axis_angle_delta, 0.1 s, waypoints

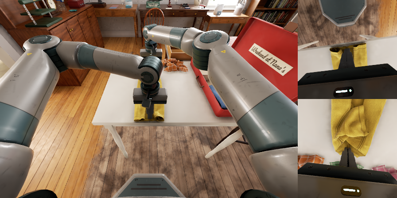R 779 -14 14, 0 -1 -100, 0 100 -1, 2. L 436 -5 15, 0 0 -100, 0 100 0, 0. Base. Head 0 48. Camera 134 0 476, 67 0 -75, 0 -100 0

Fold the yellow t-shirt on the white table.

right position: 0.0 0.0 -0.1; rotation: 0.70 -0.71 -0.02 0.6; gripper: 0.1
left position: 0.0 0.0 -0.1; rotation: 0.88 0.46 0.13 0.4; gripper: 0.1
base: 0.0 0.1 0.0
head: -0.2 0.0
